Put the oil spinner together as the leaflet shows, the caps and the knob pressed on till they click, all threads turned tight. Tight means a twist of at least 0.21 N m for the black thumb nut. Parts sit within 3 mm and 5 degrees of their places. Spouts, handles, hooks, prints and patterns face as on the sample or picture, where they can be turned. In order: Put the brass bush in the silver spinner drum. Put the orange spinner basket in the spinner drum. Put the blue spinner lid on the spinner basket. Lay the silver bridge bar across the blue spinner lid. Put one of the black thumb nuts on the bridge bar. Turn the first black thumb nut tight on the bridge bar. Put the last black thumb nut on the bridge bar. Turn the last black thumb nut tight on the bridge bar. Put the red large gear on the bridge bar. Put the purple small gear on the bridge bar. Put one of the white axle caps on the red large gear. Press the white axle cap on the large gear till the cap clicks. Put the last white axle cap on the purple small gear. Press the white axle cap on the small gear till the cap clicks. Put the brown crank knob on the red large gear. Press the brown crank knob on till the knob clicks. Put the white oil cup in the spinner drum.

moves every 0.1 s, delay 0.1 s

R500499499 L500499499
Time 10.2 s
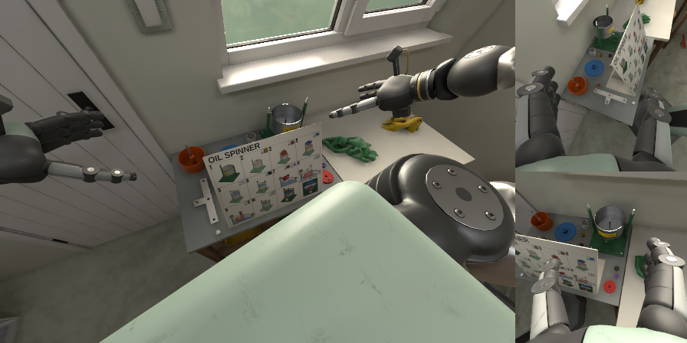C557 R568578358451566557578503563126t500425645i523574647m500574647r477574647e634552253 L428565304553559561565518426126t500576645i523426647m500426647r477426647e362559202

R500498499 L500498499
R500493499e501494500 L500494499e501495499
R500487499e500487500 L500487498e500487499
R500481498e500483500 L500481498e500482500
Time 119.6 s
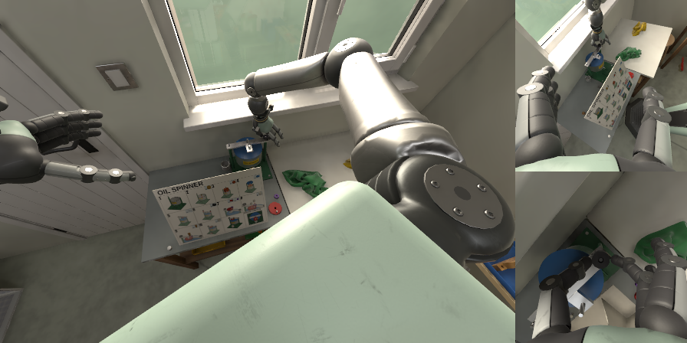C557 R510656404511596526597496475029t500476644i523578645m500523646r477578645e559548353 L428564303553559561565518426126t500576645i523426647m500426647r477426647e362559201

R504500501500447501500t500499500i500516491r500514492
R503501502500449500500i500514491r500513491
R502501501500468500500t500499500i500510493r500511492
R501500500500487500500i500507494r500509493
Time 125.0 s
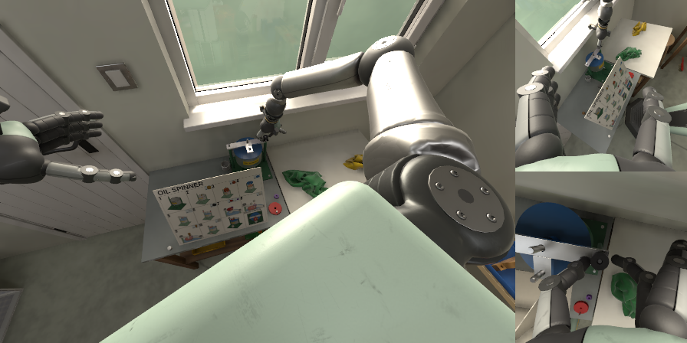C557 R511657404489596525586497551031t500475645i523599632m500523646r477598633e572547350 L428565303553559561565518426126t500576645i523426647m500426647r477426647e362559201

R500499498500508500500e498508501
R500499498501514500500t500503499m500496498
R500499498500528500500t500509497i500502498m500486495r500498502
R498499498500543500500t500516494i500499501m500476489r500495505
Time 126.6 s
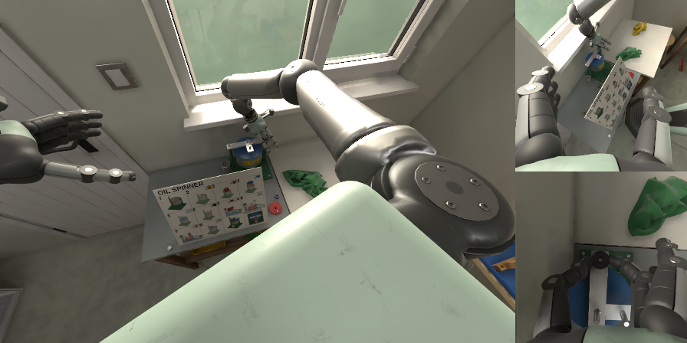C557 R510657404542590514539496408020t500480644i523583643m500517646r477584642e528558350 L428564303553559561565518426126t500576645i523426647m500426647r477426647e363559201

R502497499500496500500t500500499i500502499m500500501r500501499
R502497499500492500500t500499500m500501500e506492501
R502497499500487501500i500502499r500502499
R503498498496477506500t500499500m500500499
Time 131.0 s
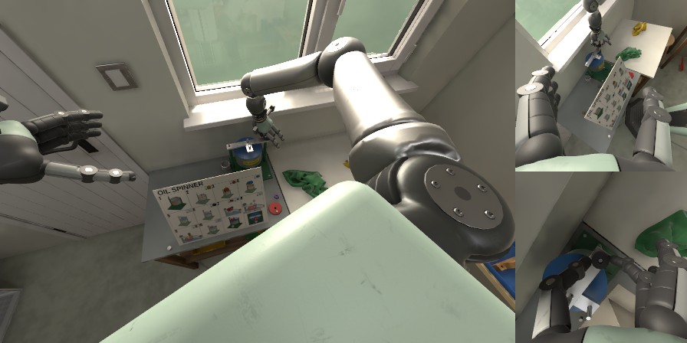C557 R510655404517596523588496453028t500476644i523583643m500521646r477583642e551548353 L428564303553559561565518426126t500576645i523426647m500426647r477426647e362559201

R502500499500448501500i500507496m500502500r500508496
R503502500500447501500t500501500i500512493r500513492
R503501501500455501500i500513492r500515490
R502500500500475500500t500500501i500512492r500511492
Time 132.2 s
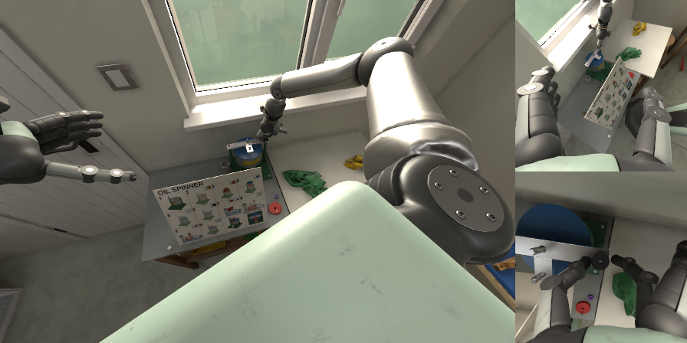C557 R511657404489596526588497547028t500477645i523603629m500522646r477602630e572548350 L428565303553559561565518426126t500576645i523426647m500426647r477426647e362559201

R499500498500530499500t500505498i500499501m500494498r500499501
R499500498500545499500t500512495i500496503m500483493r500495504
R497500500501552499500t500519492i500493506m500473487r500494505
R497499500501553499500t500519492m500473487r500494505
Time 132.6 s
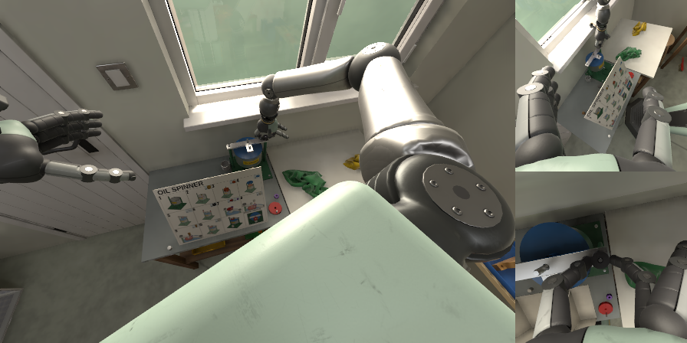C557 R511657404501596527600497506022t500479645i523602630m500519646r477601630e566551352 L428564303553559561565518426126t500576645i523426647m500426647r477426647e362559202

R497499500503552498500t500519492i500494505m500472487r500494505e453507504
R497498501506551495500i500494505r500494505
R499499501508548492500t500518493i500493505r500493505e436509498
R500499502508545489500e424509490
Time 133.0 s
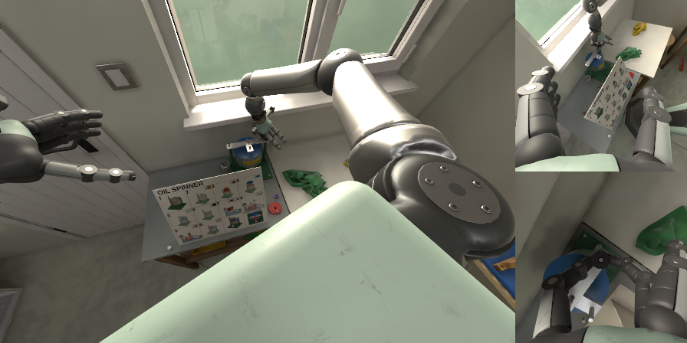C557 R510657404523595521575496434021t500480644i523594636m500518646r477594636e547555353 L428564303553559561565518426126t500576645i523426647m500426647r477426647e363559202

R501498502506531491500m500473488
R501497501503513496500t500517494m500474489r500496502
Rt500518493i500502499m500472487r500496502
Rr500496502
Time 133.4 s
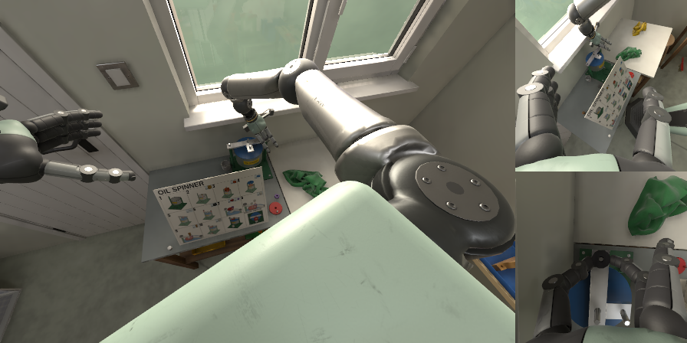C557 R510657404542590513538496408020t500481644i523586642m500519646r477588640e528558350 L428564303553559561565518426126t500576645i523426647m500426647r477426647e364559201

R502499499500500500500t500517493r500495502
R502499499r500495502
Rr500495502
Rr500496502
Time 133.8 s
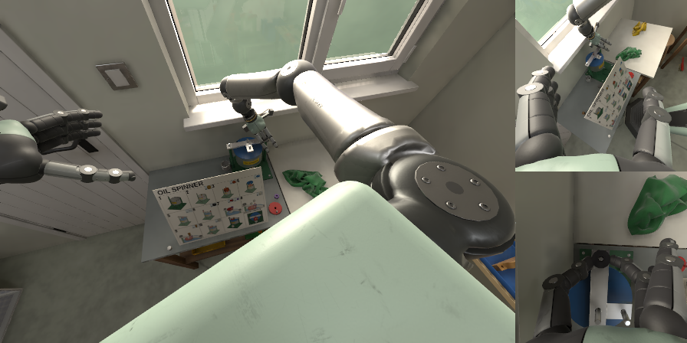C557 R509657404542590513538496407020t500481644i523589640m500518646r477582643e526558350 L428564303553559561565518426126t500576645i523426647m500426647r477426647e363559201

hold
R502499499
R502499499500500500500
hold
hold
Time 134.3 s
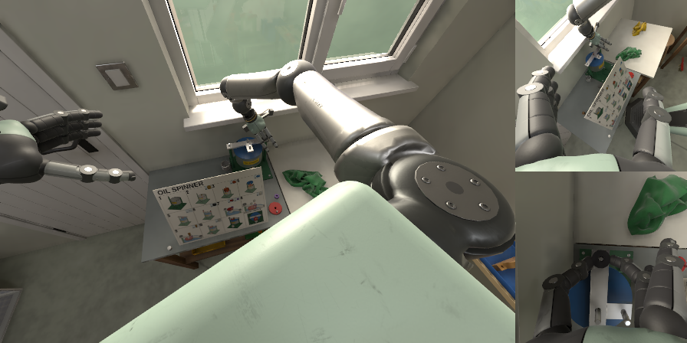C557 R509657404542590513537496407020t500481644i523589640m500518646r477578645e526558350 L428564303553559561565518426126t500576645i523426647m500426647r477426647e363559201

R503498499500497500500t500511496m500482493
R504497500501493500500t500502499m500497499
R504497500501489501500t500499500m500501500
R504496499499484502500
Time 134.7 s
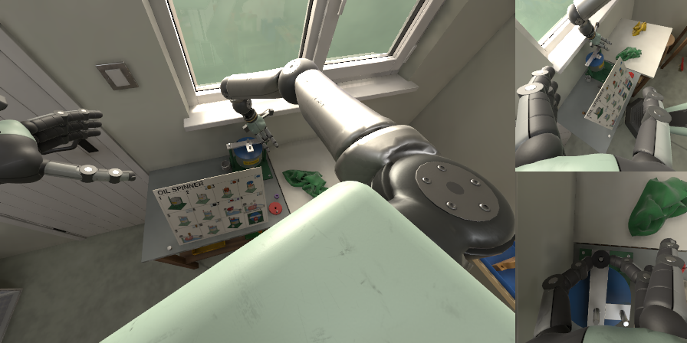C557 R510657404541590515542496409022t500480644i523589640m500519646r477578645e528557350 L428564303553559561565518426126t500576645i523426647m500426647r477426647e363559201

R504496498493472508500t500499500
R504497498489459513500m500500499
R505499497491451510500t500498500m500502500
R504499497496448504500m500502500e545494499
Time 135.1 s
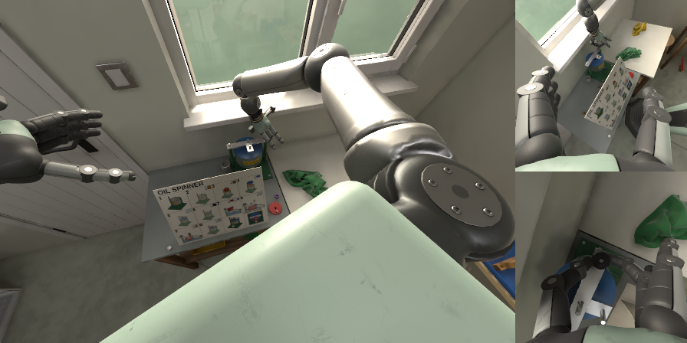C557 R511656404520596522580496441025t500478645i523589640m500521646r477578645e551549353 L428564303553559561565518426126t500576645i523426647m500426647r477426647e363559201

R503500496499447501500t500499499e539498497
R503500497500447501500e539501495
R503501500500447501500
R503501502500451501500
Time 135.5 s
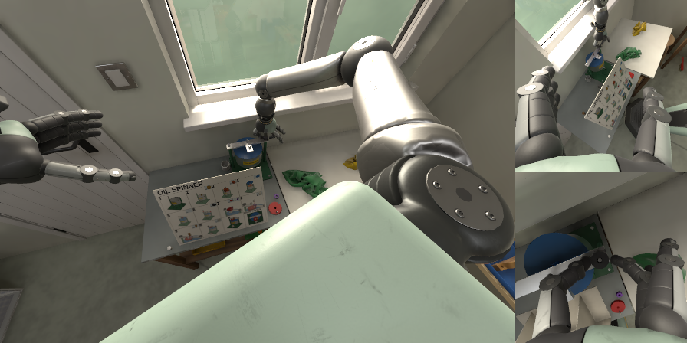C557 R511656404499596528599497515029t500476644i523589640m500522646r477578645e568548351 L428564303553559561565518426126t500576645i523426647m500426647r477426647e363559202

R502501501500468500500t500501500
R501500500500488500500
hold
R500499499
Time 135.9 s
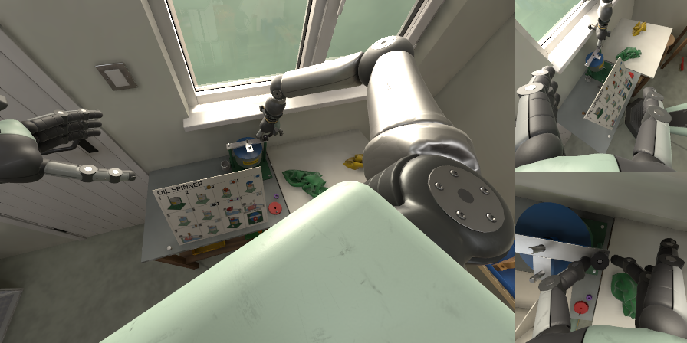C557 R511657404489596525586497551029t500476644i523589640m500522646r477578645e571547350 L428564303553559561565518426126t500576645i523426647m500426647r477426647e362559201

Rt500501500
Rt500498501i500514489m500499501r500525484
R501499499500503500500m500496501
R500499498500506500500
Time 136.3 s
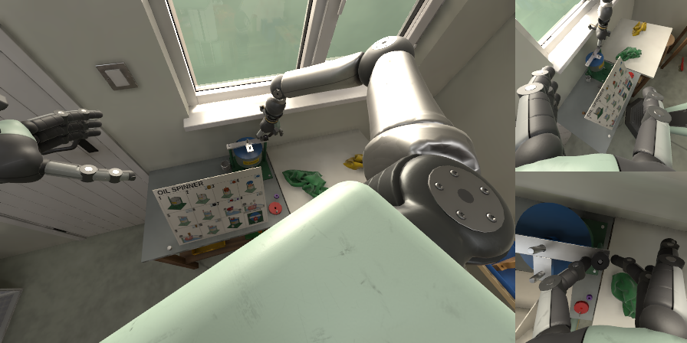C557 R511656404489596525587497550029t500476644i523595636m500522647r477590639e572547350 L428564303553559561565518426126t500576645i523426647m500426647r477426647e362559202

R500499498500510500500t500502500m500497499
R499499498501517500500t500510498i500499500m500487495r500499500
R498499497501532500500t500516495i500495504m500479491r500495504
R497499497500545499500t500512497i500494505m500484494r500494505
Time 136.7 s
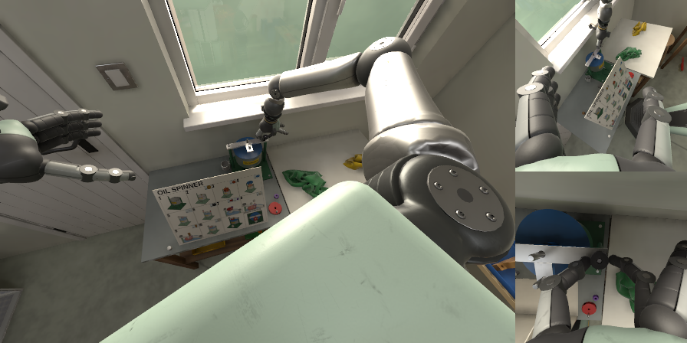C557 R511656404493596527593497536024t500477645i523602630m500518646r477601630e570548350 L428564303553559561565518426126t500576645i523426647m500426647r477426647e362559202

R497499499500551499500t500512496i500494505m500482493r500494505
R497499500501553499500t500514495i500494505m500479491r500494505
R497499500504553498500t500515494i500493505m500476489r500493505
R497499501506551496500t500517493i500493505m500474487r500493505
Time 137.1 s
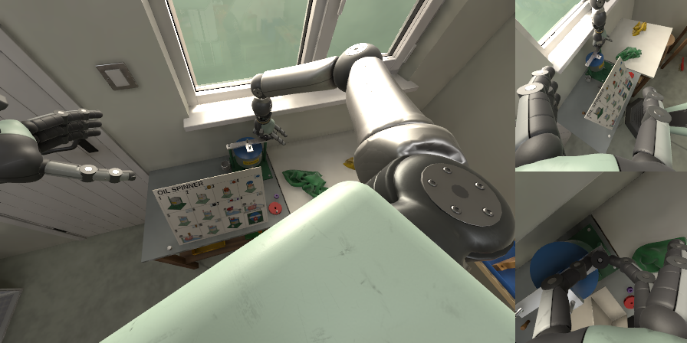C557 R510657404515596524590496456021t500479644i523594636m500518646r477594637e553553353 L428564303553559561565518426126t500576645i523426647m500426647r477426647e363559202

R498499501507547492500t500518493m500472487e434509497
R500499501507543489500i500496503r500496502e422507491
R500497502506529491500m500473487r500498501
Ri500499500r500498501
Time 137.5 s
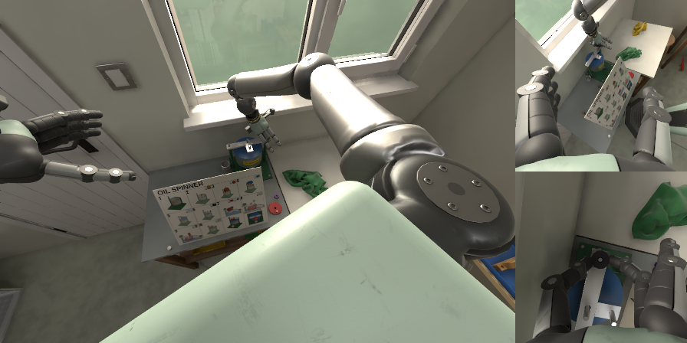C557 R510657404537592515548495412021t500479644i523588641m500517646r477588641e532556351 L428564303553559561565518426126t500576645i523426647m500426647r477426647e363559201

Ri500501499r500496502
hold
Rt500514494m500476489r500498501
R503497500501498500500t500506498i500502499m500490496r500501500
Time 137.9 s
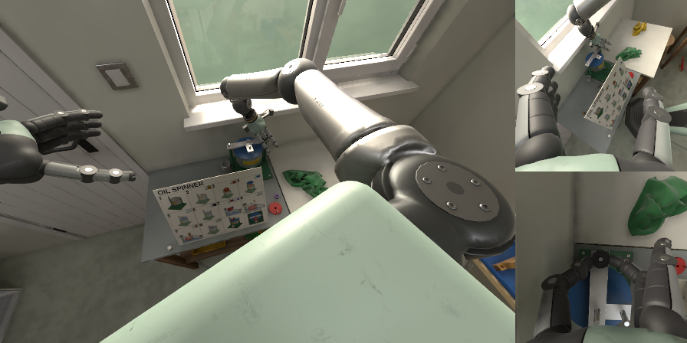C557 R509657404542590514539496408020t500480644i523584643m500517646r477584643e526558350 L428564303553559561565518426126t500576645i523426647m500426647r477426647e363559201

R503497500501495500500t500500499i500501499m500500501r500503499
R503497499500491501500t500499500m500501500r500502499
R503497499499486501500
R504497499495474506500t500499500i500498501m500500499e534482506
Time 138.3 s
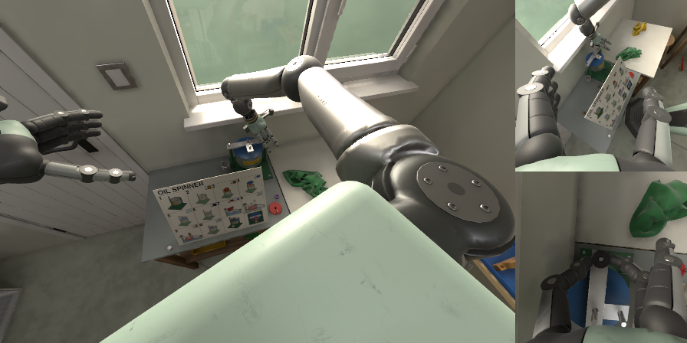C557 R510656404540590517545497411024t500478644i523584643m500520647r477586642e530556351 L428564303553559561565518426126t500576645i523426647m500426647r477426647e363559201

R504497498489461513500t500498500i500500501m500502499r500502498
R505498497489453511500e559486503 Le500500502
R505500497495448505500i500501499e552498499 Le500500502
R503500498499447502500i500502498e544502497
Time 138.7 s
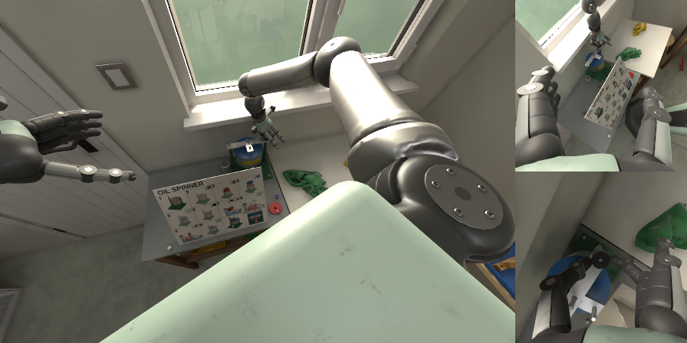C557 R510656404519596522584496446028t500476644i523585642m500521646r477586641e550548353 L428564303553559561565518426126t500576645i523426647m500426647r477426647e363559201

R503499498500447501500r500501500
R503500499500448501500i500506496r500502499
R503502501500449500500i500509494m500501500r500508495
R502501501500466500500i500515490m500501501r500510493
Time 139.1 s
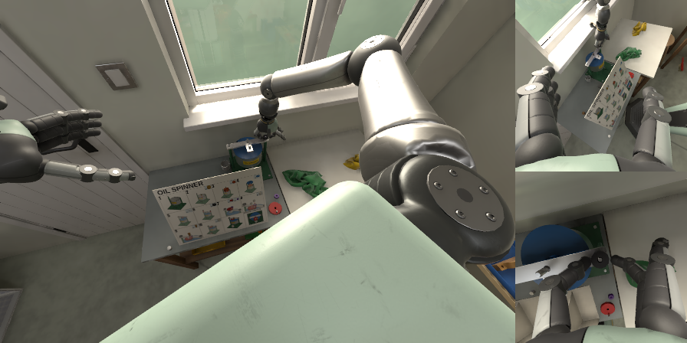C557 R511656404497596528598497522029t500476644i523582644m500522646r477589640e568547351 L428564303553559561565518426126t500576645i523426647m500426647r477426647e363559201

R501500500500485500500t500499501
Ri500509494r500505496
Ri500506496
Ri500504497
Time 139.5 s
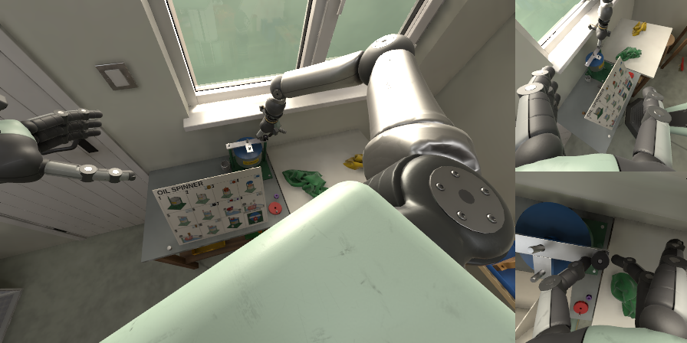C557 R511656404489596526586496551030t500476645i523595636m500523647r477598633e571546350 L428564303553559561565518426126t500576645i523426647m500426647r477426647e362559201

Rt500500501i500507494m500499500r500504496
R500500499500502500500t500504500m500495500
R500500499500505500500t500505500
R500500499500509500500t500504499i500501499m500494498r500503497e497506501
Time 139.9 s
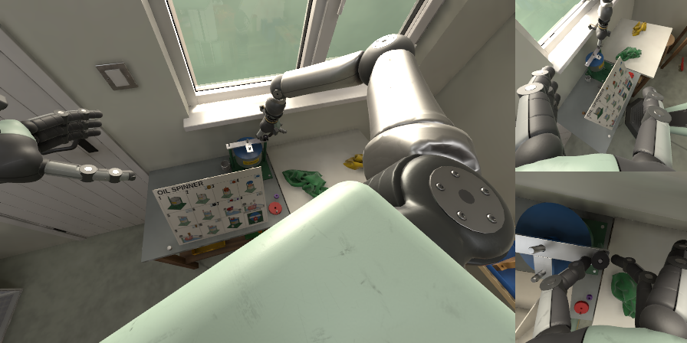C557 R511656404489596526587497550029t500476645i523601631m500522647r477599632e571547350 L428564303553559561565518426126t500576645i523426647m500426647r477426647e362559202

R500500498500514500500t500511496i500498502m500484494r500501499
R500500498500527500500t500517493i500494505m500475488r500498502
R499499498500543499500t500517493i500494505m500474488r500495504
R498499499500551499500t500517493i500493505m500476489r500494504
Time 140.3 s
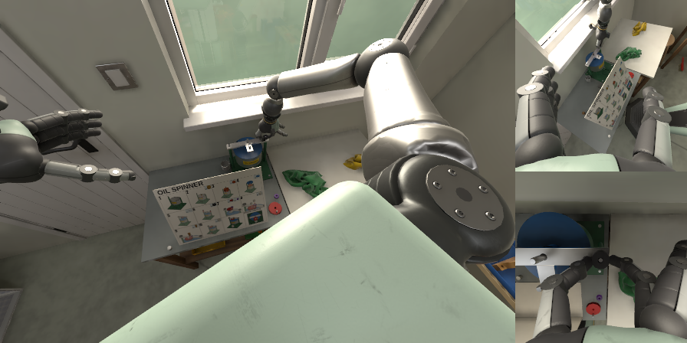C557 R511657404497596527598497519021t500479644i523599633m500518645r477597634e566550351 L428564303553559561565518426126t500576645i523426647m500426647r477426647e362559202

R497498500501553499500t500519492i500494505m500474488r500494504
R497498500503552498500i500493505r500495504e456510504
R497498501505552496500i500493504r500493504
R498498501507548493500t500518493i500494504e441511498
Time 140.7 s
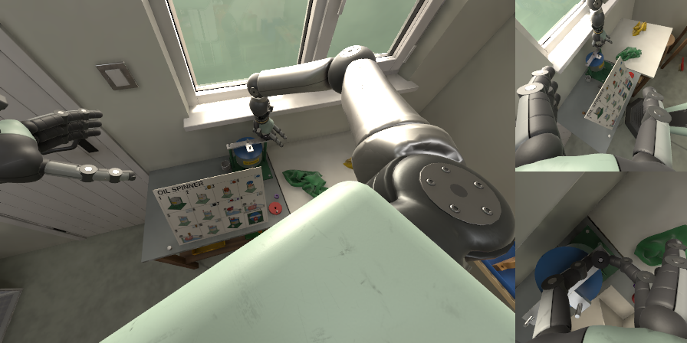C557 R510656404519596522583496445021t500480644i523591638m500518646r477590639e549554353 L428564303553559561565518426126t500576645i523426647m500426647r477426647e363559201

R500499501508546489500i500494503r500496502e427511491
R500498501507534490500t500512496i500493504m500481493r500495502e435509488
R501497500504516495500t500510497i500495502m500485494r500495503
Rt500508497i500495502m500487495r500495503
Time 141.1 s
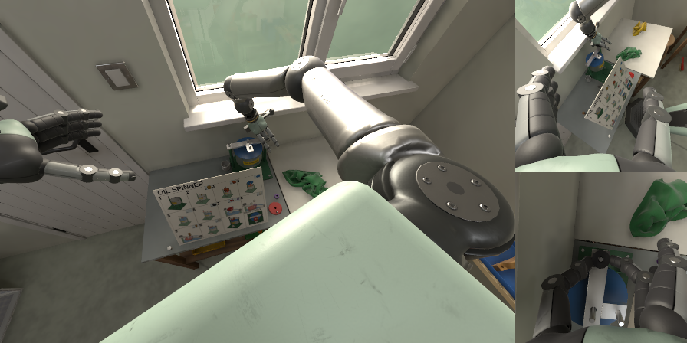C557 R510657404540591514542496409021t500480644i523584642m500518646r477584642e529557350 L428564303553559561565518426126t500576645i523426647m500426647r477426647e363559201

Rt500507498m500488496r500496502
Rt500509497i500496502m500487495r500499500
Rt500505499i500499500m500493498
R502497499500497500500t500501500i500502499m500499500r500502499
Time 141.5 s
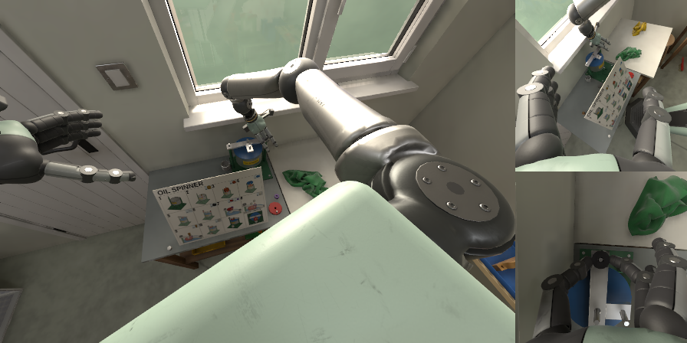C557 R509657404541590514539496408022t500479644i523579644m500518646r477579645e527557350 L428564303553559561565518426126t500576645i523426647m500426647r477426647e363559201

R502497499500492500500t500500499m500501500
R502497498500488501500t500500499
R503498498497478505500t500499499m500500499
R504498498491464511500t500499500m500501499
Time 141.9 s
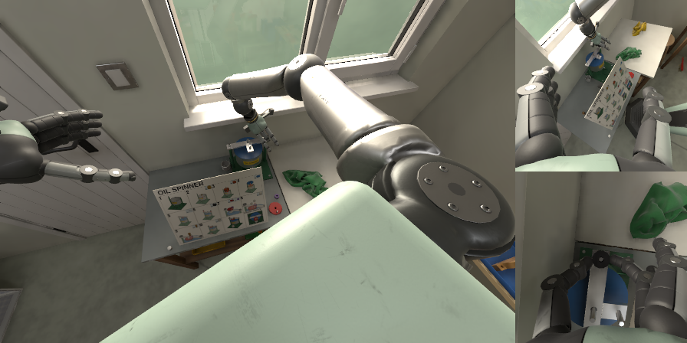C557 R510656404539590518548496412025t500478644i523581644m500521647r477581644e531555351 L428564303553559561565518426126t500576645i523426647m500426647r477426647e363559201

R505498498489454511500t500498500m500502499
R504499497493450506500m500501500e550490500
R503500497497448502500e545499497
R503500498499447501500
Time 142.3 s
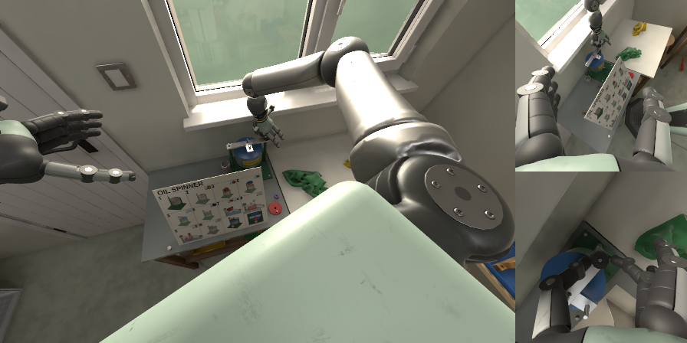C557 R510656404515596524591496458029t500476644i523581644m500522646r477581644e553548353 L428564303553559561565518426126t500576645i523426647m500426647r477426647e362559201

R503500499500447501500i500505498m500501500r500505497
R503501501500448501500i500512493r500513492
R502501501500459501500t500499501i500514492r500514492
R501500500500480501500i500513491m500501501r500513491
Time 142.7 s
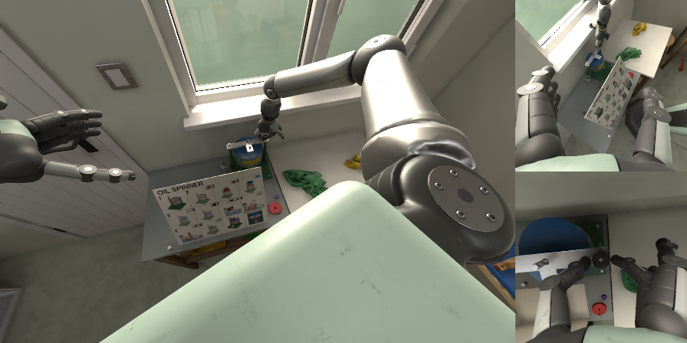C557 R511656404492596526591497541030t500476644i523588640m500523646r477588640e571547350 L428564303553559561565518426126t500576645i523426647m500426647r477426647e362559201

Ri500510493r500510493
Rr500505496
Ri500502498r500502498
Ri500503498r500504496
